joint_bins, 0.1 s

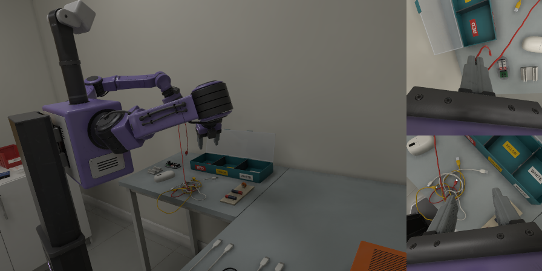R joints 118 58 59 119 90 53 -27, 492 -122 222, 26 47 -84, 92 -39 6, 60. L joints 122 47 63 93 89 76 -86, 594 195 296, 29 -24 -93, -92 21 -34, 2. Torso joints 762. Base. Camera -226 -1012 573, 59 76 -26, 76 -64 -12

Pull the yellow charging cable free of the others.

135 131 132 123 134 141 114 163 133 126 131 134 129 132 148 0 128 128 128 128
